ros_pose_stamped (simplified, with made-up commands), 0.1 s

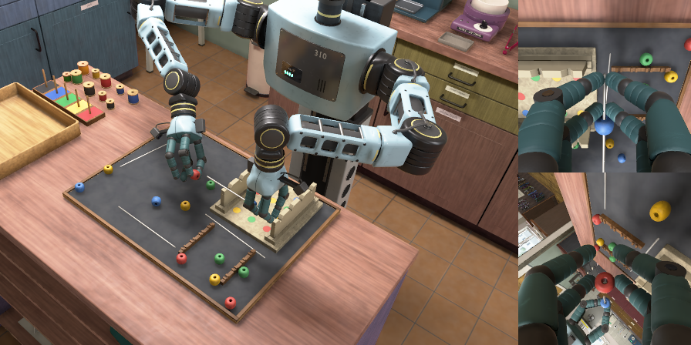R 527 -47 126, 56 59 -57, -71 0 -70, 16, tips 19 -16 131, 19 16 131, -19 18 131, -19 -17 131. L 515 172 143, 0 5 -100, 100 0 0, 0, tips 19 8 131, 19 -8 131, -19 -8 131, -19 8 131. Base. Camera 1174 576 949, -62 -41 -67, -61 79 8
right_pose: {position: {x: 0.5267, y: -0.0471, z: 0.1262}, orientation: {x: -0.706, y: 0.537, z: -0.050, w: 0.459}}
right_gripper: {position: 0.0156}
right_thumb: {thumb_x: 0.0187, thumb_y: -0.0160, thumb_z: 0.1309}
right_index: {index_x: 0.0186, index_y: 0.0158, index_z: 0.1310}
right_middle: {middle_x: -0.0186, middle_y: 0.0177, middle_z: 0.1315}
right_ring: {ring_x: -0.0186, ring_y: -0.0174, ring_z: 0.1315}
left_pose: {position: {x: 0.5152, y: 0.1723, z: 0.1428}, orientation: {x: -0.707, y: -0.706, z: -0.017, w: 0.018}}
left_gripper: {position: 0.0000}
left_thumb: {thumb_x: 0.0185, thumb_y: 0.0079, thumb_z: 0.1309}
left_index: {index_x: 0.0186, index_y: -0.0079, index_z: 0.1310}
left_middle: {middle_x: -0.0186, middle_y: -0.0079, middle_z: 0.1307}
left_ring: {ring_x: -0.0186, ring_y: 0.0075, ring_z: 0.1310}
base: {forward: 0.0000, left: 0.0000, turn_left: 0.000}

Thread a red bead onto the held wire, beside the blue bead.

right_pose: {position: {x: 0.5266, y: -0.0472, z: 0.1258}, orientation: {x: -0.706, y: 0.537, z: -0.050, w: 0.459}}
right_gripper: {position: 0.0158}
right_thumb: {thumb_x: 0.0187, thumb_y: -0.0161, thumb_z: 0.1310}
right_index: {index_x: 0.0186, index_y: 0.0161, index_z: 0.1311}
right_middle: {middle_x: -0.0186, middle_y: 0.0107, middle_z: 0.1295}
right_ring: {ring_x: -0.0186, ring_y: -0.0116, ring_z: 0.1298}
left_thumb: {thumb_x: 0.0185, thumb_y: 0.0045, thumb_z: 0.1292}
left_index: {index_x: 0.0186, index_y: -0.0027, index_z: 0.1289}
left_middle: {middle_x: -0.0186, middle_y: -0.0022, middle_z: 0.1281}
left_ring: {ring_x: -0.0186, ring_y: 0.0017, ring_z: 0.1283}
